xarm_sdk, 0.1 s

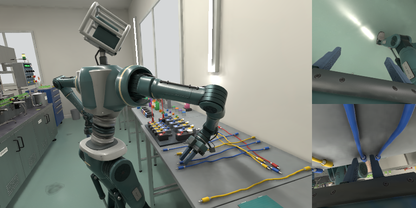R 196 -352 868, -66 34 -67, -46 -89 0, 29. L 89 404 791, 0 -2 -100, 0 -100 2, 110. Base. Camera -429 -783 1332, 70 67 -22, 68 -73 -6
right.set_servo_cartesian([196.1, -351.9, 868.2, 179.8, 48.1, -27.4])
right.set_gripper_position(222)
left.set_servo_cartesian([88.6, 403.8, 790.7, 179.1, 0.1, 0.0])
left.set_gripper_position(850)
base.move(0.0, 0.0, 0.0)

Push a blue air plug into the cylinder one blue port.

right.set_servo_cartesian([192.0, -350.4, 863.4, 179.9, 47.9, -27.4])
left.set_servo_cartesian([88.5, 403.8, 790.6, 179.1, 0.1, 0.0])
